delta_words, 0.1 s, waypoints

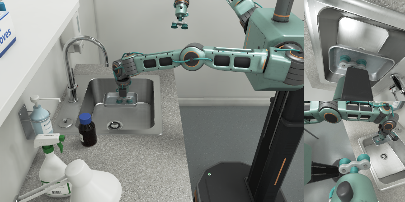R 132 482 1279, -10 71 -70, -99 -2 12, 40. L -124 786 1104, 1 100 -1, -100 1 -1, 0. Camera 861, 0 58 82, 100 -1 0

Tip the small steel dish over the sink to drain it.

R right 0 L away 1
